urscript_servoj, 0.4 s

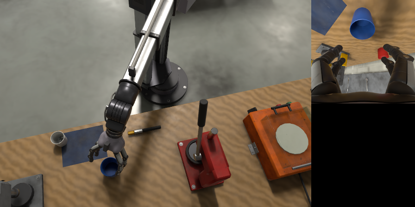R joints 77 191 191 -5 -54 -81, 264 -982 153, 6 -58 -81, 99 11 0, 98, tips 19 -57 147, 18 57 147, -18 57 147, -18 -57 147. Torso joints 922. Camera 498 -1049 1069, -20 38 -90, 85 52 3
servoj([1.3379, 0.191, 0.191, -0.0931, -0.9497, -1.4181])
rq_move(58)
set_thumb([0.019, -0.057, 0.147])
set_index([0.018, 0.057, 0.147])
set_middle([-0.018, 0.057, 0.147])
set_ring([-0.018, -0.057, 0.147])
set_torso([0.922])

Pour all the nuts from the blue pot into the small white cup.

servoj([1.3382, 0.191, 0.191, -0.0917, -0.9552, -1.4194])
rq_move(57)
set_torso([0.926])
